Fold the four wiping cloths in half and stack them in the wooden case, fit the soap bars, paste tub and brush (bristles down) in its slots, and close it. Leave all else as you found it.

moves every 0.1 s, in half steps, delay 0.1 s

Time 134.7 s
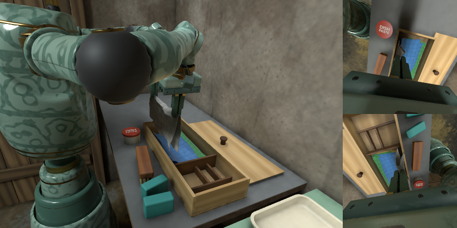C522 R503553392494599513408500461003e479504318 L483554439495599513592500539002e455499498

B484478477
B488483481
B492488487
B495493493
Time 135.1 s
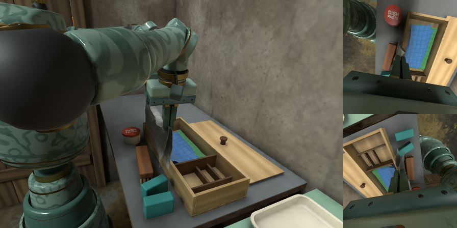C522 R497553373495599513405500468003e468504300 L480554420496599513595500532002e458499481

hold
hold
hold
hold
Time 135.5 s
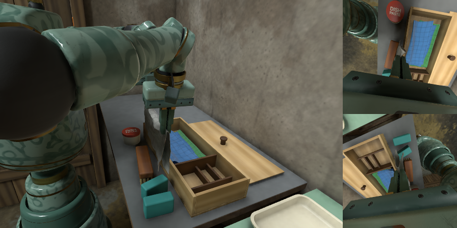C522 R496553369495599513405500469003e466504297 L480554417496599513595500531002e458499478

hold
hold
hold
hold
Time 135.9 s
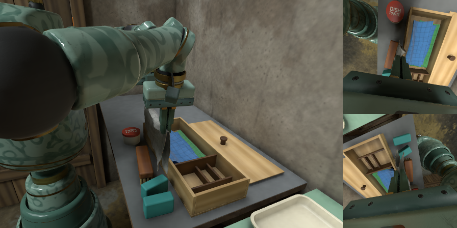C522 R496553370495599513405500469003e466504297 L480554417496599513595500531002e458499478

hold
hold
hold
hold
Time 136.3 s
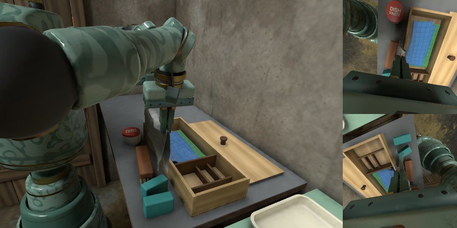C522 R496553370495599513405500469003e466504297 L480554417496599513595500531002e458499478

hold
hold
hold
hold
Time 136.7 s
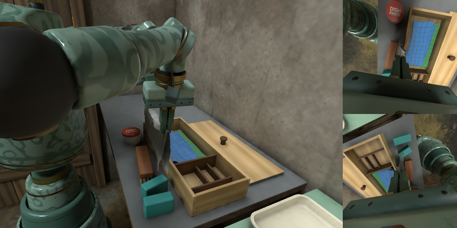C522 R496553370495599513405500469003e466504297 L480554418496599513595500531002e458499478

hold
hold
hold
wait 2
R502500508 L500500507
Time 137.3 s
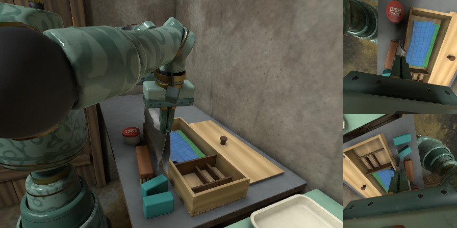C522 R496553370495599513405500469003e466504297 L480554418496599513595500531002e458499478

R504500516500498500500 L501500514500498500500
R506500522 L502498520
R506498522500498500500 L501498522500498500500
R506498522500498500500 L501498522500498500500
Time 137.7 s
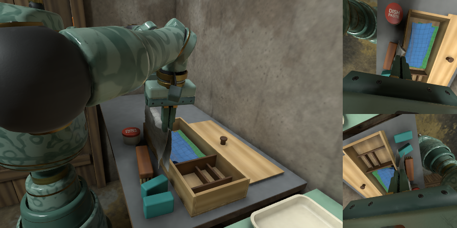C522 R497553373495599513405499468003e469504299 L481554421496599513595500532002e458499481

R505498524500496500500 L500500523500496500500
R505500526 L502500524
R507500527501496498500 L502500524500498500500
R507498527 L502498524500498500500
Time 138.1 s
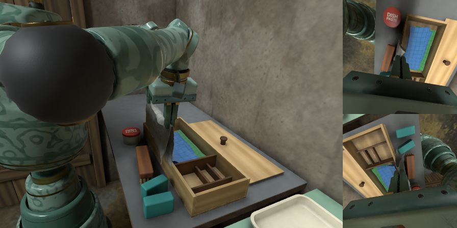C522 R499553378495599513406499466003e473504303 L481554425496599513594500534002e457499485

R507498527500498500500 L501498526500496500500
R507498527500498500500 L501498526
R507500527500496500500 L503500527502496501500
R506500529 L503500527
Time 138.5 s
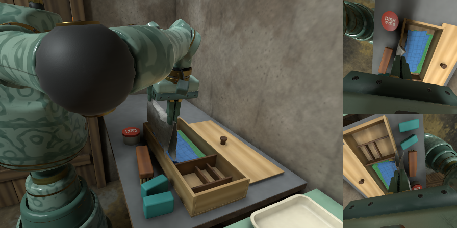C522 R500553384495599513407499464003e478503308 L482554431495599513593500536002e456499490

R506500529500498500500 L503500527500498500500
R506500529500498500500 L501498526500498500500
R506500529501496498500 L501498526500496500500
R507498527 L501500526
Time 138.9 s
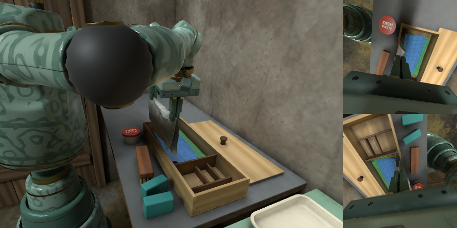C522 R502553390494599512408499462003e482503313 L482554436495599513592500539002e455499495

R505498526500498500500 L503500527
R505500526500498500500 L502500524500498500500
R506500525 L502500524e494506518
R505500524 L500500523e494508518
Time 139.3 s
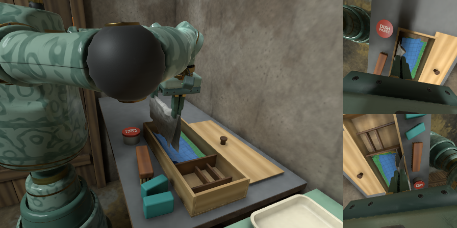C522 R503553396494599513408500460003e485503318 L483555442494599513592500540002e454499499

R503500523 L500500523e493508519
R501502522 L501502522
R503504523 L503504523
R501514522 L501514522
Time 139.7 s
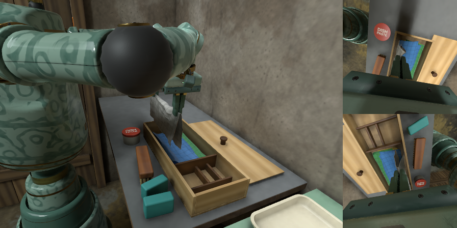C522 R504554401494599513408500460003e488503322 L483555447494599513591500540002e453501503

R501526522 L502524520
R500532516 L502532517
R499534509 L501534510
R495534501 L495534501
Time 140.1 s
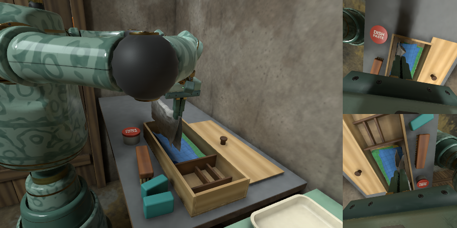C522 R504559404494599513408500460003e490505326 L484560451494599513592500540002e451504506

R490532497500498500500 L490534497
R485530494 L484532495
R482528492 L482528494
R485530494 L487528495
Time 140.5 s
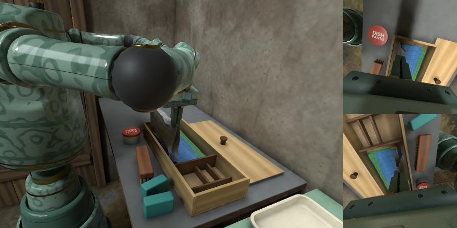C522 R502566404494599513409500459003e489509326 L482567450494599513592500540002e451509507

R495530497 L495530497
R505530503 L505530503
R515526506 L513528505
R518524508 L518524508e498528499
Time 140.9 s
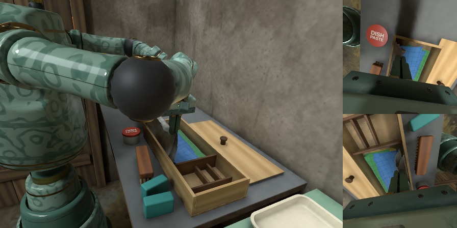C522 R502573404494599513409499459003e489513325 L481574450494599513592500540002e451514507

R521522508 L523522509
R523522509 L523520509
R523520509 L523520509
R520520509 L520520509499500497500
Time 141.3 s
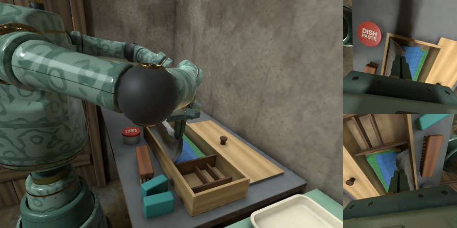C522 R507578406493599513409499459003e490516328 L486579452494599513592500540002e451519506

R520520509 L520520509
R521522508 L521520508
R521520508 L521520508
R519520507 L519520507
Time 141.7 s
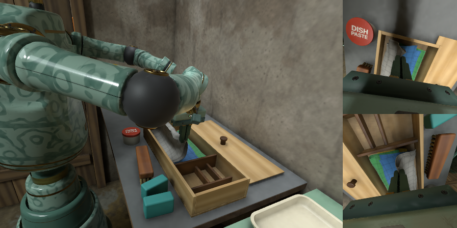C522 R511582408494599513409499459003e491519331 L490583454495599513591500540002e451522505

R517520507 L518518508
R517518507 L518518508
R517518507 L518518508
R517518507 L517518507
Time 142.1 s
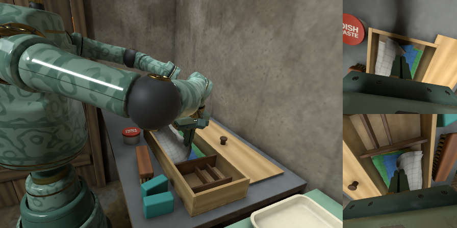C522 R515586409494599513409499460003e492521335 L495588455495599513591500540002e451526503

R518516506 L517518507
R518514506 L515516506
R515516506 L515514506
R513516505 L515514506
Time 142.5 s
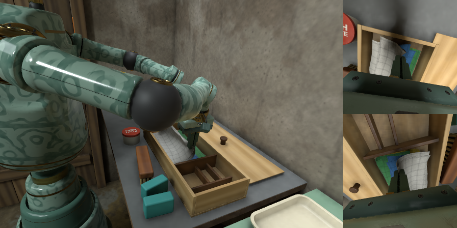C522 R519590411494599513409499459003e492523338 L498591457495599513592500540002e451528501

R513514505 L515514506
R513512505 L513512505
R513510505 L513512505
R513510505 L510510506
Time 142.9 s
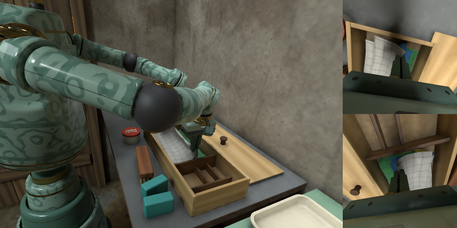C522 R522593412493599513409499459003e492525341 L501594458495599513591500540002e451530499

R511510504 L510510506
R509510505 L510508503
R508508502 L510508503
hold
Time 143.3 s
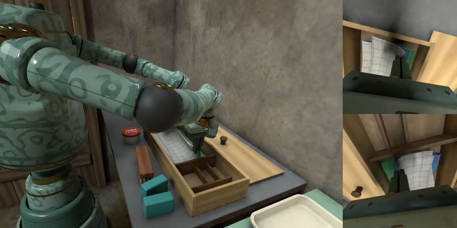C522 R524596413494599513409499460003e493527343 L503597459495599513591500540002e451531498

R502500501
hold
hold
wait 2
R502502501 L503502502
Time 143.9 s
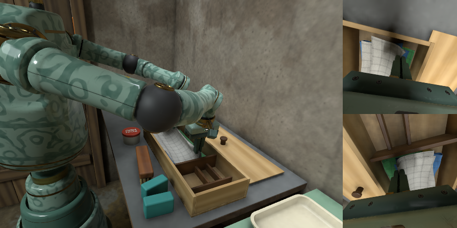C522 R525596413494599513409500460003e493527344 L504597459495599513592500540002e451532497

R507504504 L507504504
R511506504 L510506503
R510504503 L511504504
R506502501
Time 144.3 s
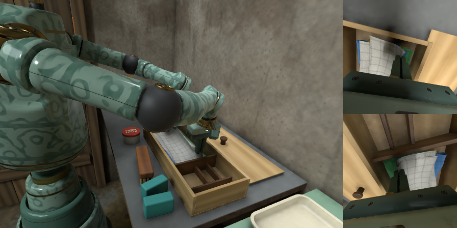C522 R527597414494599513409499460003e493528345 L506598460495599513592500540002e451532496

hold
hold
R497498501
R497498501498500499513 L499500502500500500514
R500498500
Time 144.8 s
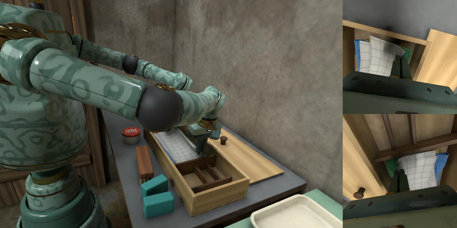C522 R527597414494599513409500460003e493528346 L506598460495599513591500540002e451532495

R502498501500500500500 L502498501
R503498502 L504498500
R503498502 L504498500
L503498502
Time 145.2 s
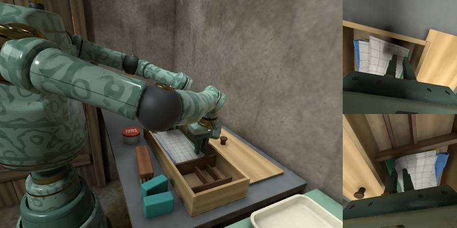C522 R528597414494599513409499460016e493528347 L507598461495599513592500540016e452532495

R502496501 L502496501
R502494501 L502494501
R503492499 L500492500
R501486498 L500486500
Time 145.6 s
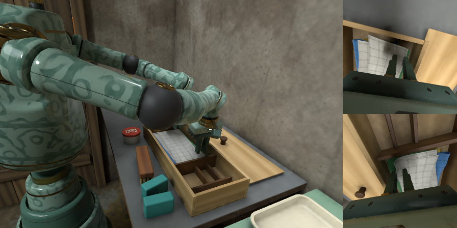C522 R528597415494599513409499460016e493528347 L508598461495599513591500540016e452532495

R500478500 L498478499
R497470501 L498470499
R497466501e505476496 L497466501
R497466498 L496466500
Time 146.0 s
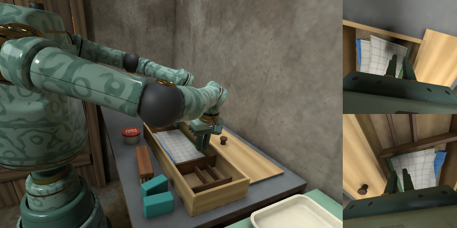C522 R528593415494599513408500460016e494526346 L508594461495599513591500540016e452530496

R495466497 L496466500
R491464495 L491466499
R489464491 L488464497
R485466489 L483466497
